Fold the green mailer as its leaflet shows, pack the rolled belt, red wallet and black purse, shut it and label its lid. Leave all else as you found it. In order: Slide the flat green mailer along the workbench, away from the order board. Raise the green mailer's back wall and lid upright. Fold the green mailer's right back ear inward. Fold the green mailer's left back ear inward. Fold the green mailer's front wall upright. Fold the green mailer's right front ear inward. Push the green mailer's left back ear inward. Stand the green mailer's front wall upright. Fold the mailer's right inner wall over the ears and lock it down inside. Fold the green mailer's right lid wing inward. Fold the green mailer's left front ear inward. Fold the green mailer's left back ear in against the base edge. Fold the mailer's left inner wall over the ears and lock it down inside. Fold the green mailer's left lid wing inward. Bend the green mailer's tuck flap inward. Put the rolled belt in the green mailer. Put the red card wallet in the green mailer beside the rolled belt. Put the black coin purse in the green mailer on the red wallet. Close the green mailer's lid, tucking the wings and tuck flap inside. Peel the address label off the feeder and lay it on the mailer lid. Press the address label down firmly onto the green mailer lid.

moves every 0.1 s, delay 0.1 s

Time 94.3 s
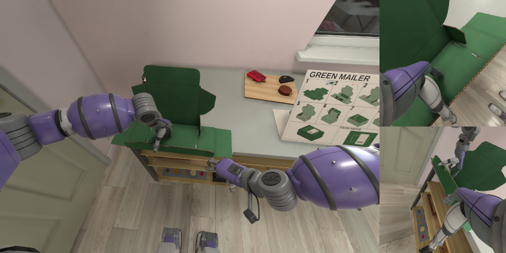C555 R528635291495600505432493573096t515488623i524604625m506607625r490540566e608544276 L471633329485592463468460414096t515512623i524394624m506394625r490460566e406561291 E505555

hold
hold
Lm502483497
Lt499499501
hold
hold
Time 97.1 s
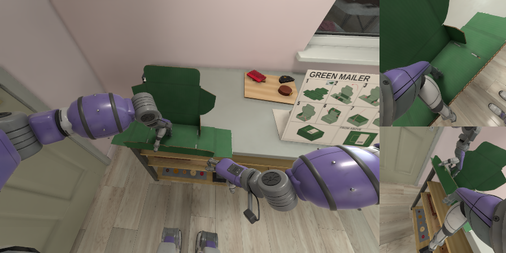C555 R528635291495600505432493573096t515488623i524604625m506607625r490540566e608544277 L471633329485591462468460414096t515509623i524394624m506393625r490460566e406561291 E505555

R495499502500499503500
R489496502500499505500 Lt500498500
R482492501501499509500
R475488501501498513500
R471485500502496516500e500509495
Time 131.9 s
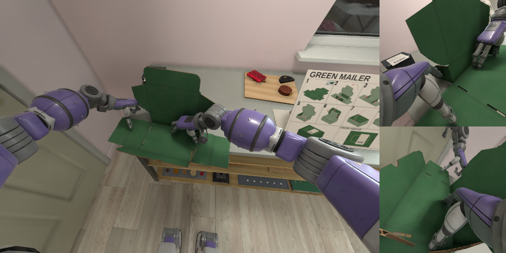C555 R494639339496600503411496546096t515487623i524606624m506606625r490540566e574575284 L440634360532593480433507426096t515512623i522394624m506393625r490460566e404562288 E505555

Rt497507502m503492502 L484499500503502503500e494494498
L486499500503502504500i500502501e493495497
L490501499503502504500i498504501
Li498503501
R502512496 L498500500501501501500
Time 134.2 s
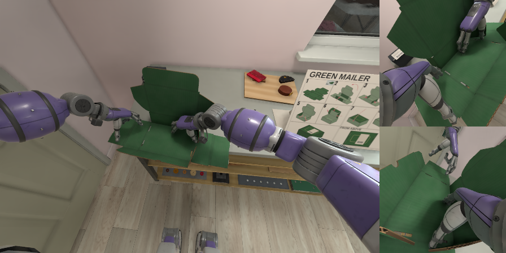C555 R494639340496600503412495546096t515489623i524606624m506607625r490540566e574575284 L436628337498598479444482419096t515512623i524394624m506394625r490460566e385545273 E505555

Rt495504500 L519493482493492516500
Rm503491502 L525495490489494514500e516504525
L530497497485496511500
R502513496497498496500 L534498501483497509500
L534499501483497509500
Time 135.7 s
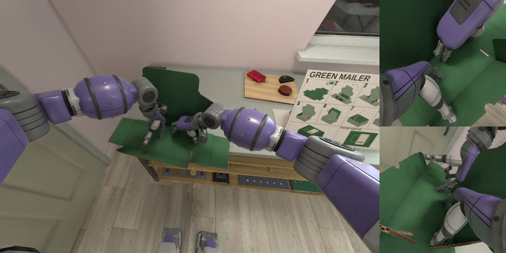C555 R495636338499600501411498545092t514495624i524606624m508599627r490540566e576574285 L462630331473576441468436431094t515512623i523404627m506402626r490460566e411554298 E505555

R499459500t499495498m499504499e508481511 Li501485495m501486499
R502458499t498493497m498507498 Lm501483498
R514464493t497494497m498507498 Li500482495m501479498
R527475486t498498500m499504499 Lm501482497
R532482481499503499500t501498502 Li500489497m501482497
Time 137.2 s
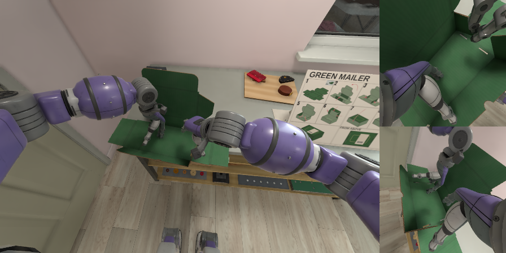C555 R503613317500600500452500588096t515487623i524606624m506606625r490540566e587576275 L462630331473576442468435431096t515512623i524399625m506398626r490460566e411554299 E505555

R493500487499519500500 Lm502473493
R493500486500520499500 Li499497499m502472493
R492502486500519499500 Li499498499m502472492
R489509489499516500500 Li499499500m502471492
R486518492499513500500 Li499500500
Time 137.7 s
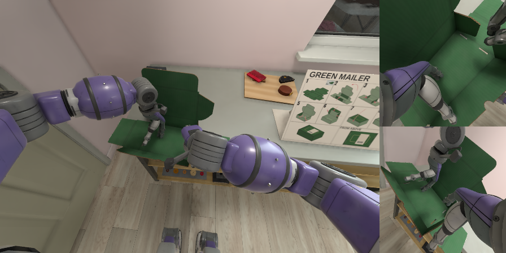C555 R499614310500600500484500599096t515487623i524606624m506606625r490540566e575585272 L462630331473576442468435431096t515512623i524399625m506398626r490460566e411554299 E505555

R482528495500508499500 Li499501500m502470491
R481534498e484509494 Li499502500
R483532500 Li499503501m502469491
R487526500 Li500497500m501469491
R493515500 Li501494499m501468490
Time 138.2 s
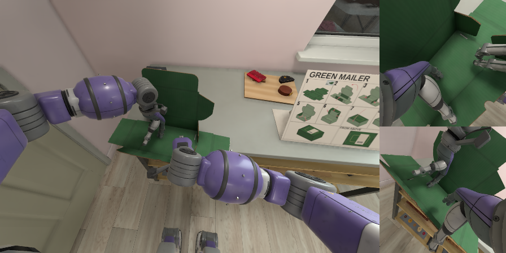C555 R490629308501600500491500600096t515487623i524606624m506606625r490540566e566591269 L462630331472576441468435431096t515512623i523400626m507398625r490460566e411554299 E505555

R497505501
Li501493498m500468490
R500501502 Li502492498m500468490
Li502492497
Li502491497
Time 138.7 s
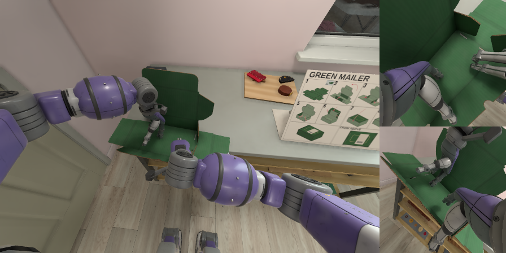C555 R489631308500600500491500600096t515487623i524606624m506606625r490540566e566591269 L462630331472576441468435431096t515512623i523398626m507397625r490460566e411554299 E505555

R500501503 Li502491496m500468489
Li502490496
R500501503 Li502490496m500468489
Li502489495
Li502488495
hold
R501500506 L498512499i502487495m499468490
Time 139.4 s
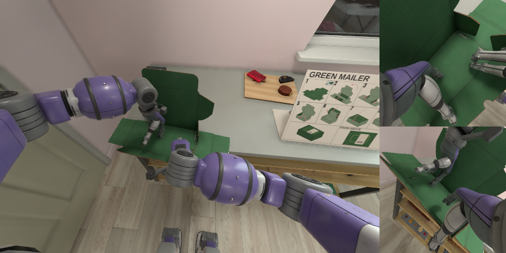C555 R490631308500600500491500600096t515487623i524606624m506606625r490540566e566591269 L462630331472576441468435431096t515512623i523397625m507396625r490460566e411554299 E505555

R503498513500499500500 L498513499497499501500
R505496519499498500500 L498514498497498501500i502486494
R505494521 L498514498496499501500
R504493521 Li503485493
R499503497 L500501502500500500500t500498501i503485494m499470491
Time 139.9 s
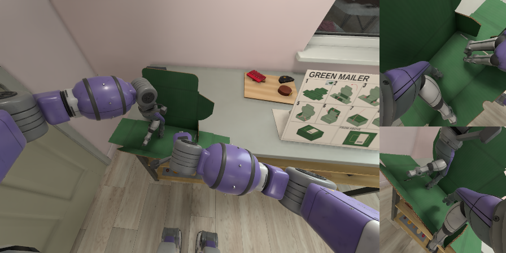C555 R492628316500600499489501599096t516486622i524606624m506606625r490540566e567588273 L462630331474577442469436430096t515512623i523397625m506396625r490460566e411554299 E505555

R497506490t499503501
R498503495 Li501497499m500475491
Rt500501500 Li498508504m500481493
Li498511505m500483494
R499502501 L499507500497500501500m500485495
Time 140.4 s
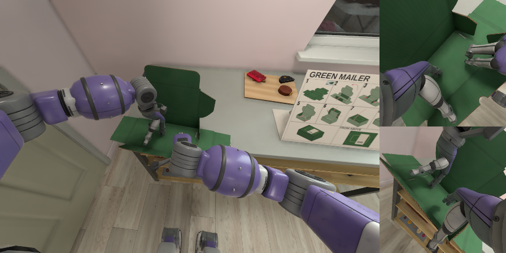C555 R491629313500600499489501599096t515488623i524606624m506606625r490540566e567589270 L462629331474578443469438428096t515510624i524391623m506386623r490460566e410554298 E505555

R498502503 L499510502495500501500m501486496
R497502505 L500513503494500501500m501488497
R497502506 L500516502493501502500m500487497
R498502506 L499517500493501502500m501485496
R500499509501500500500 Lm501482496
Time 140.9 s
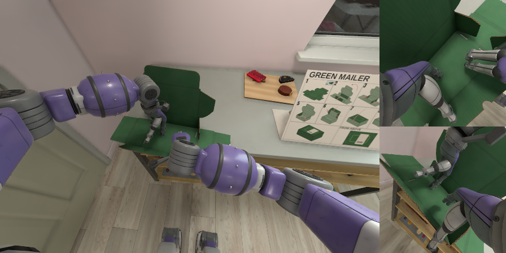C555 R490630315500600499489501599096t515488623i524606624m506606625r490540566e565589271 L464630335473576440469435431096t515510624i524398626m505397625r490460566e414555301 E505555

R502495513 Lm502479496
R502494516 Lt500501500i500495499
R503494517e502493509 Li500494498
R503496517e502493509 Lm502477495
R504497517 Li501492497
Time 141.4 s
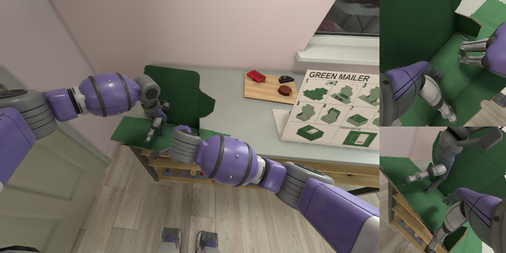C555 R491627322500600500489500599096t516485622i524606624m506606625r490540566e566587275 L464630335474576441469435430096t515511623i523400626m505398625r490460566e414555301 E505555

R503498516t499504501 Lm503476495
R503499515t499505502 L496515493495500502500i501491497
Rt499506502 L495516492498500501500i501490497m503475495
L494517490500500499500i501489496
R500501502500500500500t499506501 L500501502499500500500t500498501i500491497m503477495
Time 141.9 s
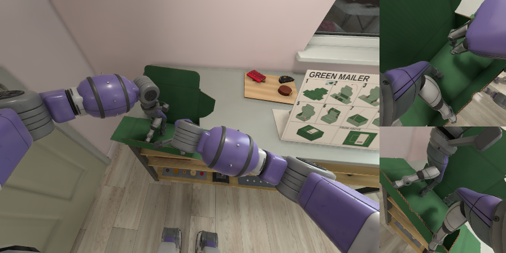C555 R492626327500600500489500599096t516486622i524606624m506606625r490540566e566585277 L463631334475580445468440427096t515512623i524399626m506398625r490460566e411555299 E505555

Rt498504501 Lt500497501i500491496
Rt499502500 Lt500497501i500499499
Rt499498499 Li500504501m502487496
Rt499496498 Li500504501m501488496
R499501500t499497499 Lm501490497
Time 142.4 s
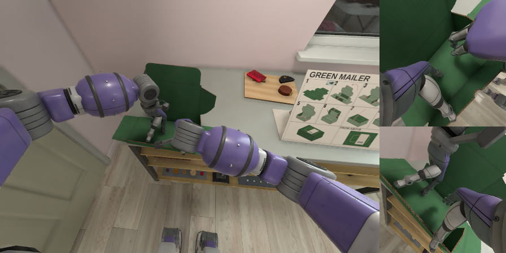C555 R492626327500600500489500599096t514486621i524606624m506606625r490540566e566585277 L464629335475579444469438428096t515508624i524399626m507389624r490460566e413554300 E505555

Lm501492498
Lm501493499
Rt500501500 Lm500495500
R500502498 Lm500496500
R500506490500499500500 Lm500497500
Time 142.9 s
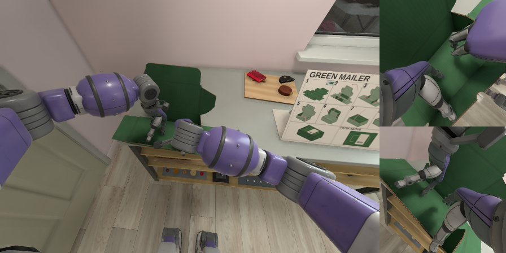C555 R492626327500600500489500599096t514483620i524606624m506606625r490540566e566585276 L464630335475579444469438428096t515508624i523402627m507390624r490460566e413554299 E505555

R499510483499498500500 Lm500498501
R499511480497497500500t500501501 Lm500499501
R499510481495498499500 L497503496m500501501
R498507487491498499500t501503503 L494497492499501500500m500502501
R498504491488498498500 L490494488502503498500m500502500
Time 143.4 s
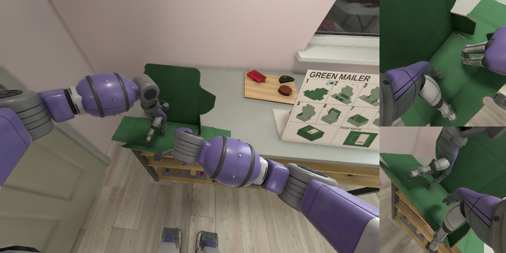C555 R492630317501600492486508599096t514485621i524606624m506606625r490540566e567588273 L463629334474579444468438428096t515508624i523402627m507392625r490460566e411554298 E505555

R498502494487499498500 L484498483507506496500m499504500
R498503493487499498500 L479505477509509494500m499504500
R498503494487499498500e493495508 L477509473510509493500m500503500
R498502494488499498500 L478509474510509493500m500502500
R499503495489499498500 L482508478508508495500
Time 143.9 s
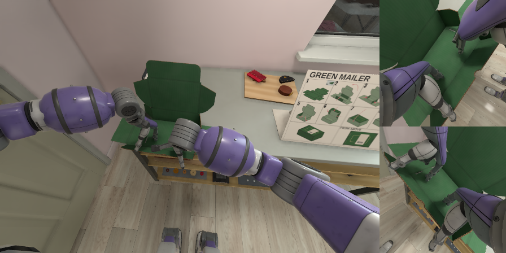C555 R491631313505595470484531594096t515487623i524606624m506606625r490540566e563586277 L453631323476589462452455425094t515508624i523402627m506397625r490460566e394551284 E505555

R499503495492499499500 L487506483506505496500
R500502494 L492504486
R499501491499500500500 L496502488
R499501490 L499502489
R500501491500499500500 L500501488500499500500
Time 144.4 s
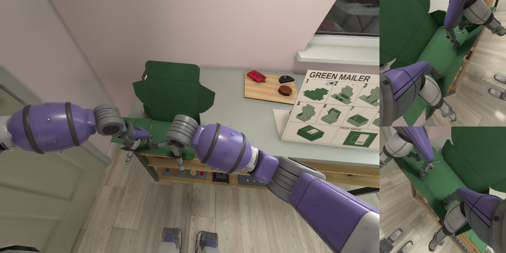C555 R491632309506593463484538591096t515487623i524606624m506606625r490540566e561586276 L449633316478592468447461425094t515508624i523402627m506397625r490460566e388550277 E505555

R501501491500498500500 L500501487500498500500
R502501490500497500500 L501501488500497500500i500495498
R502501491 L502501489499497500500i500496499
R502500491499498500500 L501500488499498500500
R502500491499497500500 L501500488500498500500
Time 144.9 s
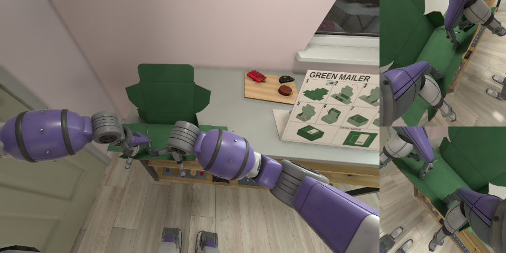C555 R492632304508593463480538591096t515487623i524606624m506606625r490540566e563587274 L450633309479592466450461423095t515508624i523399626m506397625r490460566e387549274 E505555

R501501491500497500500 L501500489500498500500
R501501491500497500500 L501501489500498500500
R502499494500498500500 L501500492500498500500
R502493503501499500500 L502495502
R501490510503500501500 L505492513499498501500
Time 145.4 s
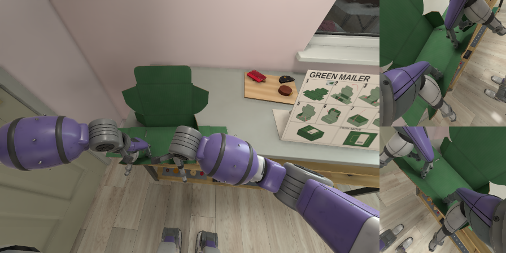C555 R493631302509593464477537590096t515487623i523606624m506606625r490540566e565587274 L451632306480592466453461421096t515508624i523398625m506397625r490460566e386549272 E505555

R500493510507501502500 L512493521498494501500e512503519
R501499506511501503500 L520496524498491501500e518507525
R501501504513501503500 L525496526498489501500
R501501503513501503500 L526497524498488501500
R501502503513501503500e510502493 L522498521498490501500
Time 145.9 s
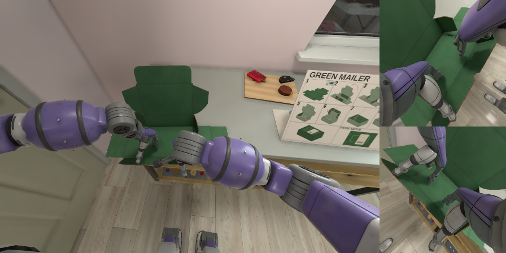C555 R493630306504598482477518595096t515487623i523606624m506606625r490540566e569588271 L461629318485590460467457416096t515508624i523398625m506397625r490460566e395553284 E505555

R501502504513502503500 L515499515498493501500
R500501504511501503500 L507499508
R500501502508501502500 L502499502
R500501501505500501500
hold
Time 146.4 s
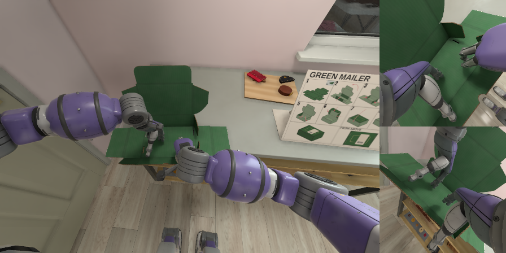C555 R493630308500600500478500598096t515487623i523606624m506606625r490540566e572589268 L465629322487589457473455415096t515508624i523398625m506397625r490460566e400555288 E505555

R500500500500500500500
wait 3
R500500499 L500500499
R500500498
L500500499
hold
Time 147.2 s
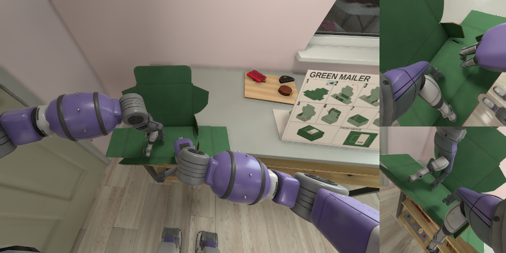C555 R493630308500600500478500598096t515487623i523606624m506606625r490540566e572589268 L465629321487590457473455415096t515508624i523398625m506397625r490460566e399555288 E505555

hold
hold
Lt498512496
Lt498520491
Lt498521490
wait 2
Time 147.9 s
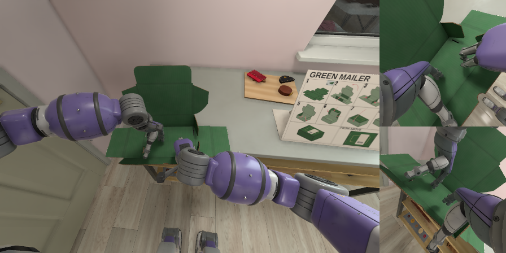C555 R493630308500600500478500598096t515487623i523606624m506606625r490540566e572589268 L465629321487589457473455415096t513528616i523398625m506397625r490460566e399555288 E505555

hold
hold
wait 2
R501487499 L500500501501497500500
R503473499 L500500502501494500500
R507464500e504491512 L499500502501493499500
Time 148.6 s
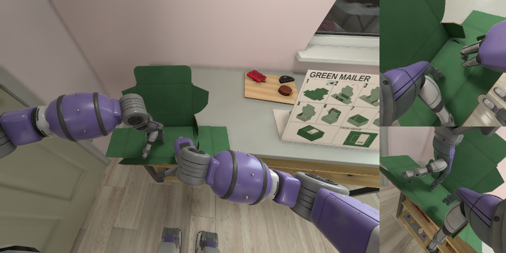C555 R493625307500600500478500598096t515487623i523606624m506606625r490540566e572588269 L465629322488590458476456413096t513531614i523398625m506397625r490460566e399555287 E505555

R513461502e509487513 L499500502502493499500
R528474509499499499500 L500503501502494500500
R542490516498498499500 L500507501501496500500
R550498519498497500500 L500511500500498500500
R550500520499497500500 L500510500
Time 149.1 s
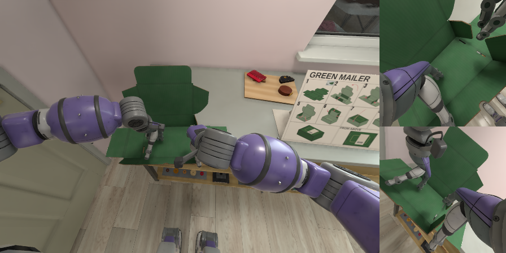C555 R510614313501600498475502597096t515487623i523606624m506606625r490540566e587580269 L465632322493591459484458411096t513531614i523398625m506397625r490460566e399557287 E505555

R548504524498499499500 L500507500
R544509529497501499500e528478494
R534517537495505499500
R523525542494508499500
R516529543494509499500
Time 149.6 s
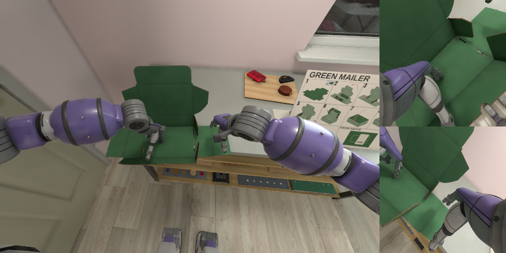C555 R530621330502600491480510598096t515487623i523606624m506606625r490540566e597572268 L465633323493591459484459410096t513531614i523398625m506399625r490460566e400557287 E505555

R514529542494509499500
R511527534495507499500
R507526523497505499500
R503524510
R501519501
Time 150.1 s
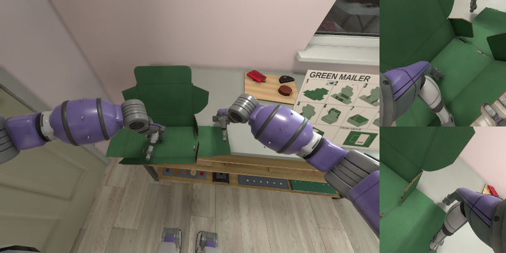C555 R535635345501598482491518598096t515487623i523606624m506606625r490540566e588575274 L465633323493591460484459410096t513531614i523398625m506399625r490460566e400557286 E505555

R500511493
R500504488501501500500
R500502485500503500500e507501493 L499501499499502500500
R501502484499505500500 L498501500499505500500
R501501482499506500500 L497501500499507500500
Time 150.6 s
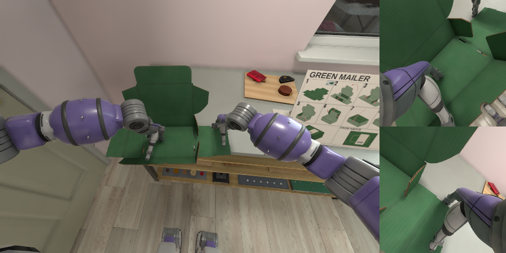C555 R536637340501599484495516599096t515487623i523606624m506608625r490540566e591576271 L465633323492591460481459411096t513531614i523398625m506399625r490460566e399557286 E505555

R501501480499507500500m500497501 L497501500499507500500
R501501482499507500500 L497501500499507500500
R500501485499507500500m500497501 L497501500500506500500
R500501491m500497501
R499500496 L499502500
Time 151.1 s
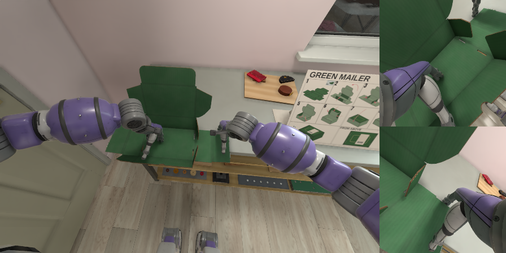C555 R536637332499599484506516599096t515487623i523606624m507607625r490540566e592578266 L463633323488591461472459413096t513531614i523398625m506399625r490460566e399556286 E505555

R499494498500499500500 L500506500
R497485496502498500500 L500510500499500501500
R493476485507495500500 L499510499i501498499m500496500
R488473471511492500500m500501499 Li501498499m500496500
R479478463510490500500e511500484
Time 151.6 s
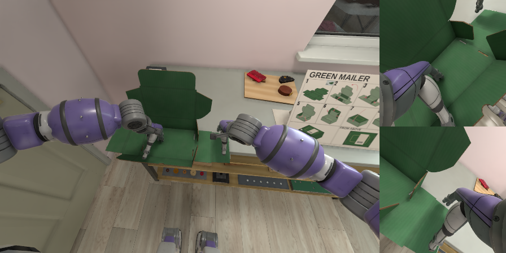C555 R533629326500600493499507600096t515487623i523606624m507605626r490540566e597577262 L464634324488592463472461413096t513531614i523402627m506403625r490460566e399557286 E505555

R470483462507490500500e501504490
R463491465504490500500m500501500e490511497
R461497469501491500500e483515501
R467501476500493500500
R476500483500495500500
